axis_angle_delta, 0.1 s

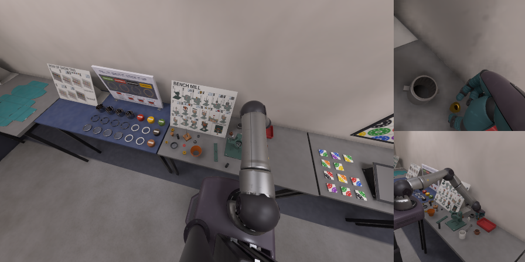R 696 -81 823, 2 1 -100, 98 20 2, 15, tips 15 26 124, 15 68 125, 6 43 75, -10 40 66, -21 39 60. Base. Camera 10 172 1717, 50 14 -85, 26 -97 0

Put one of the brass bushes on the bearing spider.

position: 0.0 0.0 0.0; gripper: 0.9; thumb: 0.0 0.5 0.0; index: 0.0 -0.3 0.0; middle: 0.0 0.0 0.0; ring: 0.0 0.0 0.0; little: 0.0 0.0 0.0
